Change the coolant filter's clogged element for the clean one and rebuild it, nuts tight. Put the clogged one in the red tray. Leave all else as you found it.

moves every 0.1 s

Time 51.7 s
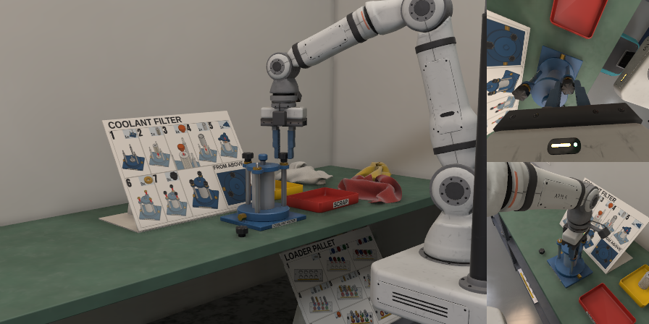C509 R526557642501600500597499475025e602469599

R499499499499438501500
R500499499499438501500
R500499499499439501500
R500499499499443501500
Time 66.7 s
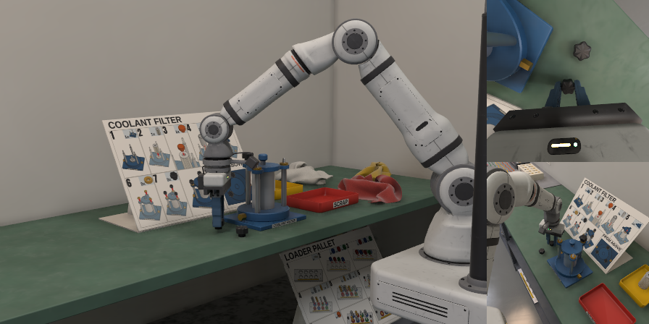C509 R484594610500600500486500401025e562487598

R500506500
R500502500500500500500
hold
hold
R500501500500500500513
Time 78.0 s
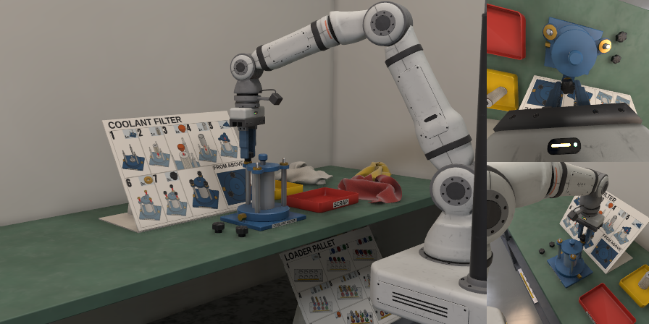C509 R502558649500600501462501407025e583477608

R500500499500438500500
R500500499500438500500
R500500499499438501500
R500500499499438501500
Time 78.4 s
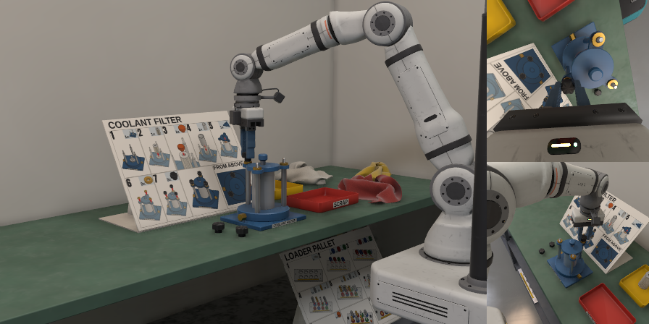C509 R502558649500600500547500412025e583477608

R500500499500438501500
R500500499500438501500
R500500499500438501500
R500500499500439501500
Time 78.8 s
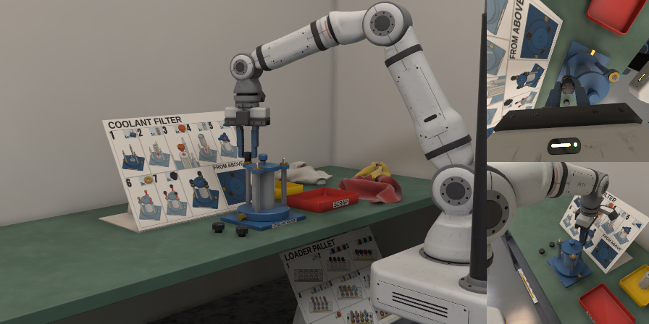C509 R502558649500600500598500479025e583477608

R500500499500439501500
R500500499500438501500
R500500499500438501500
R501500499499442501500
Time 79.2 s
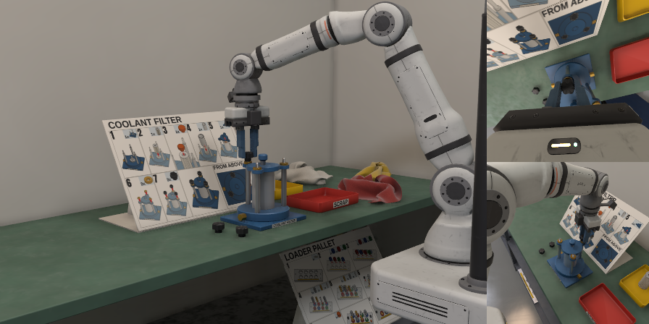C509 R502558649501600501579499561025e583477608

R501500499499462501500
hold
hold
hold
R501500499499501500511
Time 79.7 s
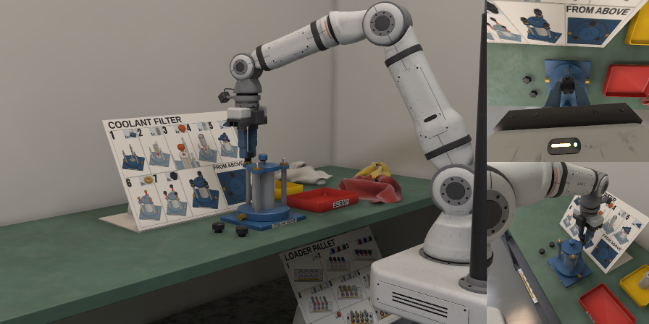C509 R502558649500600501563499577025e583477608

R501500499499505500500
R501500499499525500500
R500500499500547500500
R500500500500560500500
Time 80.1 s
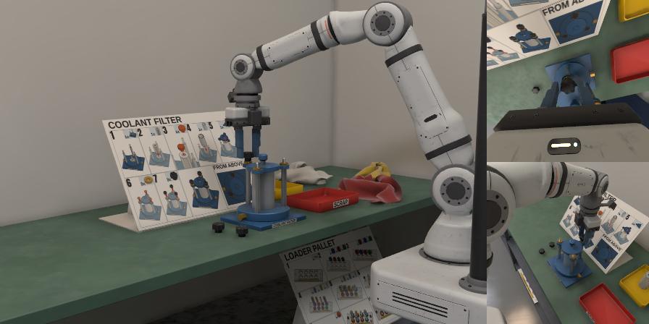C509 R502558648500600500590500544036e583477608

R500499500500562500500
R500499501500562500500
R500500500500562499500
R500500500500562499500
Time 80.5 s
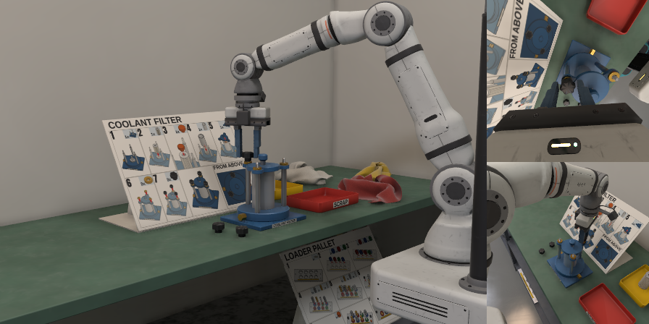C509 R502558648500600500591500459036e583477608

R500500500500561499500
R500500500500561500500
R500500500500562500500
R500499500500562500500
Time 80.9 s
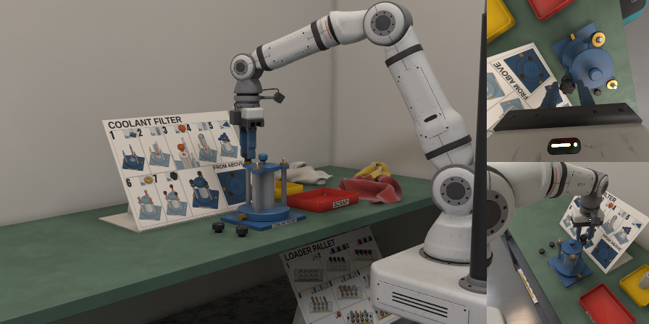C509 R502558648500600500527500404036e583477608

R500499500500562500500
R500500500499562499500
R501500500499562499500
R500500500500561500500
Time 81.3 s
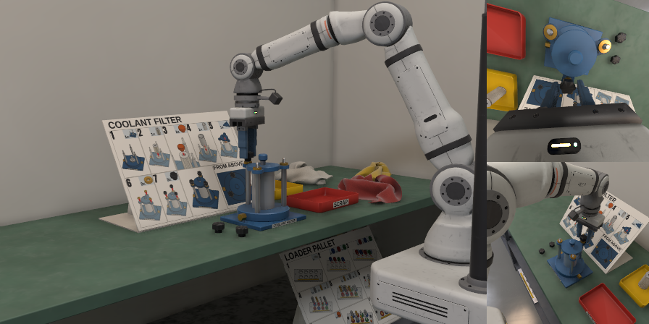C509 R502558649500600500444500417036e583477608

R500500499500561500500
R500500499500562500500
R500500500500562499500
R500500500500562499500
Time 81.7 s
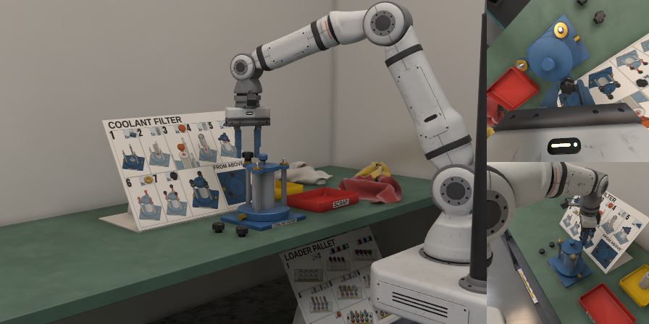C509 R502558648500600500401500490036e583477608

R500499500500561500500
R501500500500561500500
R501500500500562500500
R500500500500562500500
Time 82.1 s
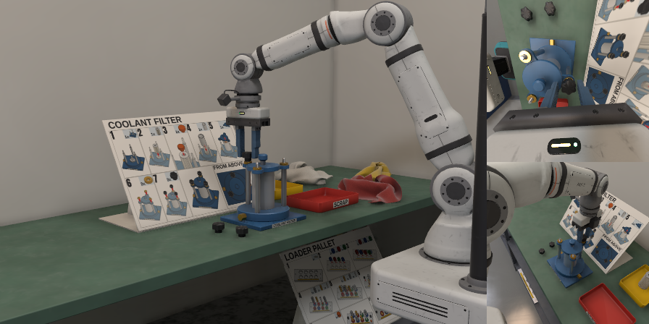C509 R502558648500600500428500569036e583476608

R500499500500558500500
R500499500500538500500
hold
hold
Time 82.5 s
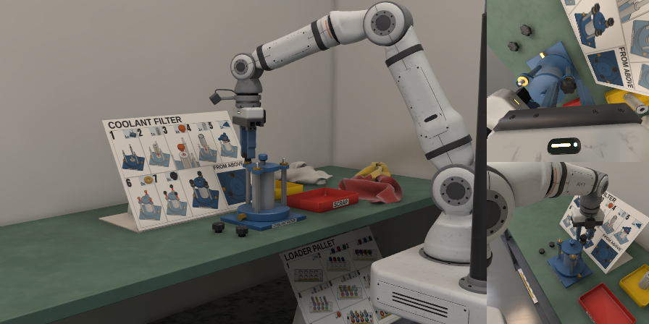C509 R502557648500600500465500594036e583476608

hold
R500500500500499500484
R500500500500495500500
R500500500500475500500
R500500500500453500500
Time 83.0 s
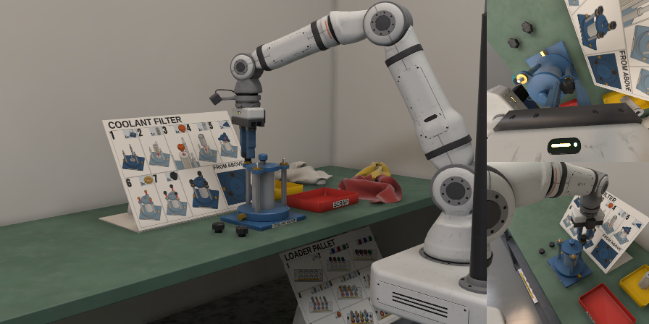C509 R502558648500600500452500588026e583477608

R501500499500441500500
R501500499500439500500
R501500499500438500500
R501500499500438501500
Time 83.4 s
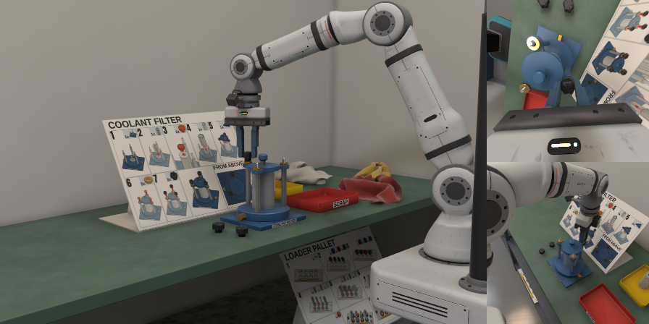C509 R502558648500600501403500523025e583477608

R501499499500438501500
R500499499500438501500
R500499499500438500500
R500499499500438500500
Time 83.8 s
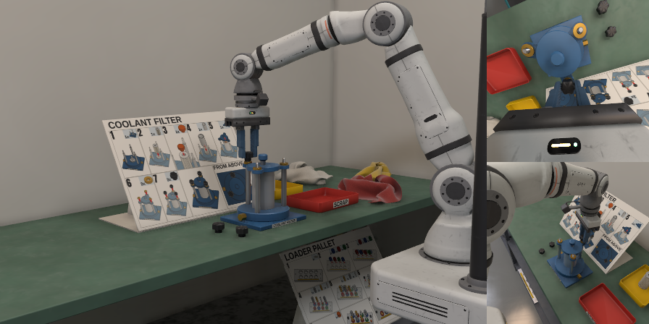C509 R502558648500600501420500440025e583477608

R500499499500438501500
R500499499500438501500
R500499499500439501500
R500499499500439500500
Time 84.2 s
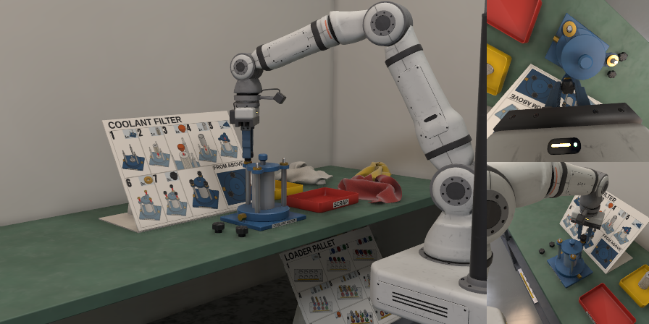C509 R502557649500600501494501400025e583477608

R500499499500438501500
R500499499499438501500
R500499499500438500500
R500499499500438501500
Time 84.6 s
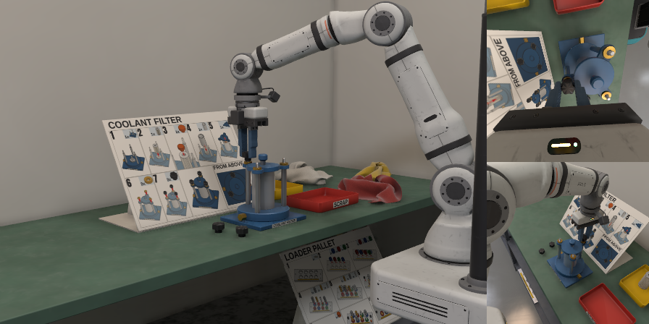C509 R502557649500600501573500431025e583477608

R500499499500438501500
R500499499500438501500
R500499499500438501500
R500499499500438501500
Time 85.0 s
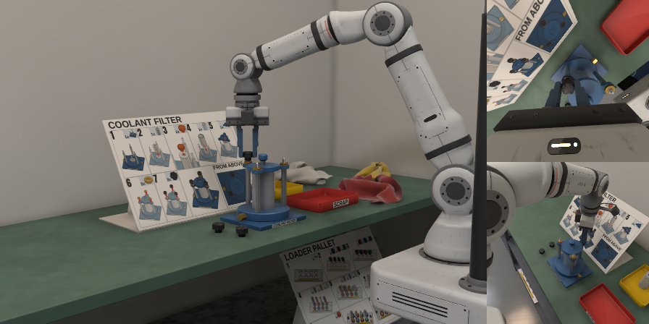C509 R502557649500600501599500512025e583477608

R500499499499439501500
R501499499499443501500
R501499499500462501500
hold
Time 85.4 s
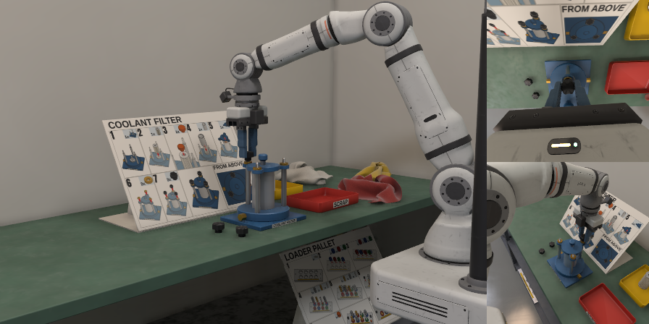C509 R502557649500600501565499576025e583477608

hold
R501499499499500500500
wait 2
R501499499499501500511
R501499499499506500500
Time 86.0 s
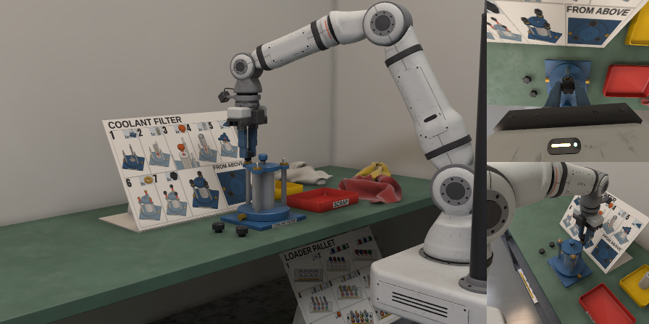C509 R502557649500600500563500578026e583477608

R501499499500526500500
R500500500500547500500
R500501500500559500500
R500500500499562500500
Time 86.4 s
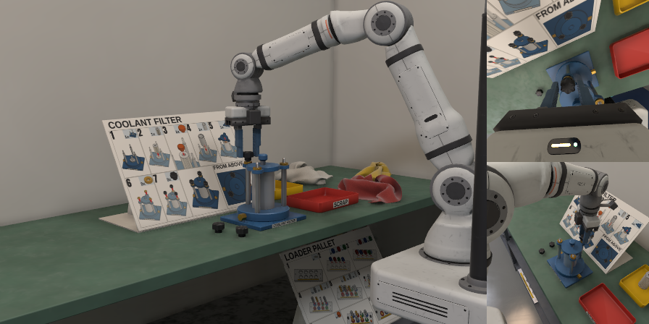C509 R502557648500600500594500533036e583476608

R500500500500562499500
R500499500500562499500
R500500500500561499500
R500500500500561500500
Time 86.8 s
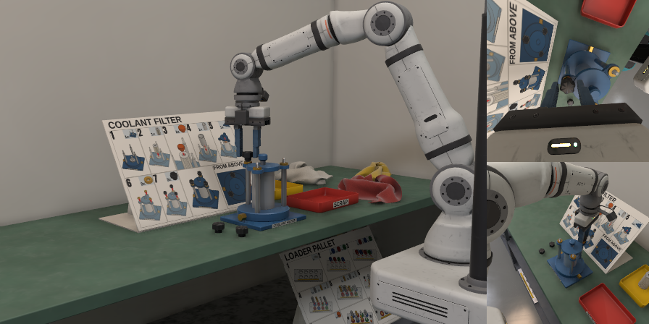C509 R502557648500600500586500449036e583476608

R500500500500562500500
R500500500500562500500
R500499500499562499500
R500500500499562499500
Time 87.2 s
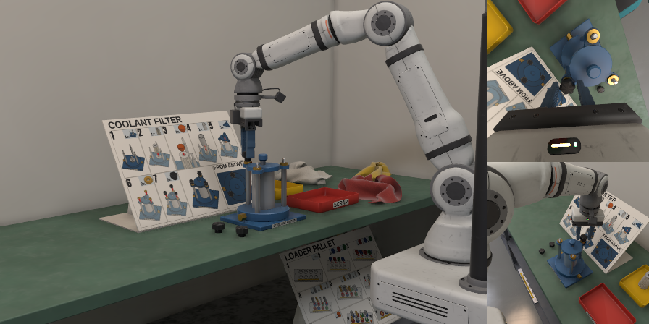C509 R502557648500600500517500401036e583476608

R500500500500562499500
R501500500500561500500
R500499500500561500500
R500500500500562500500
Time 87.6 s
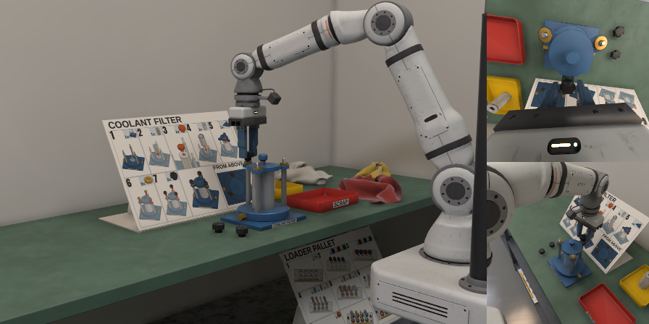C509 R502557648500600500435500424036e583476608

R500500500500562499500
R501500500500562499500
R500499500500562500500
R500500500500562500500
